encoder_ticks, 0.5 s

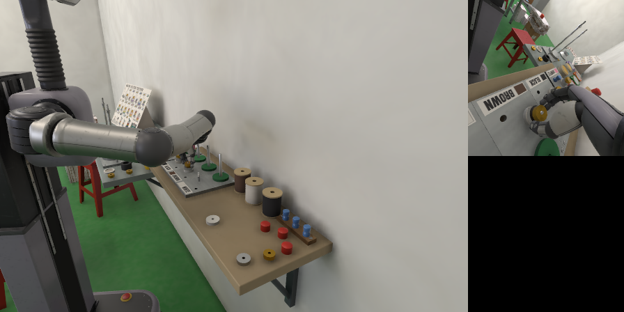R joints 83 15 91 88 -65 -68 -62, 392 135 46, 0 0 -100, -61 79 0, 31, tips 13 17 105, 20 61 105, 6 61 105, -8 34 55. Torso joints 756. Base. Camera 491 -835 462, 7 92 -38, 100 -7 -1
2989,2220,3079,3045,1308,1269,1346,31,13,17,105,20,61,105,6,61,105,-8,34,55,756,0,0,2048

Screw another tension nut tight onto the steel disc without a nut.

2991,2227,3075,3059,1302,1287,1372,8,13,24,104,20,54,105,6,55,105,-8,34,55,756,0,0,2048
